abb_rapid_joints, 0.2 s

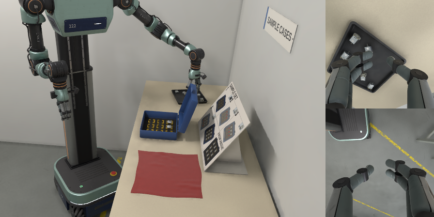R joints -9 0 120 0 -111 0, 354 -235 127, 0 0 -100, 100 1 0, 23, tips 0 -21 145, 12 20 147, -12 20 147. L joints -6 53 79 55 -77 90, 379 565 82, 0 -1 -100, 16 -99 1, 28, tips 0 23 146, 12 -22 146, -12 -22 147. Torso joints 848. Base. Camera 1599 -595 845, -70 54 -47, 58 81 5
T_ROB_R: MoveAbsJ [-9.2,-0.2,120.2,-0.1,-111.1,-0.4], vmax, fine, tool0;
T_ROB_R: g_MoveTo 23.2;
T_ROB_R: Set_thumb [0.0,-20.6,145.5];
T_ROB_R: Set_index [11.5,19.7,146.6];
T_ROB_R: Set_middle [-11.5,19.6,146.6];
T_ROB_L: MoveAbsJ [-5.9,53.0,79.0,54.8,-77.4,90.3], vmax, fine, tool0;
T_ROB_L: g_MoveTo 28.1;
T_ROB_L: Set_thumb [0.0,22.8,145.8];
T_ROB_L: Set_index [11.5,-22.2,146.5];
T_ROB_L: Set_middle [-11.5,-22.5,146.7];
Set_torso [848.2];
Set_base [0.0,0.0,0.0];

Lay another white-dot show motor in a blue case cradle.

T_ROB_R: g_MoveTo 23.3;
T_ROB_R: Set_thumb [0.0,-20.9,145.6];
T_ROB_R: Set_index [11.5,19.5,146.8];
T_ROB_R: Set_middle [-11.5,19.5,146.8];
T_ROB_L: MoveAbsJ [-4.0,52.4,71.9,55.2,-74.9,94.5], vmax, fine, tool0;
T_ROB_L: g_MoveTo 28.2;
T_ROB_L: Set_thumb [0.0,22.9,145.8];
T_ROB_L: Set_index [11.5,-22.8,146.5];
T_ROB_L: Set_middle [-11.5,-21.8,146.8];
Set_base [0.1,0.0,0.0];
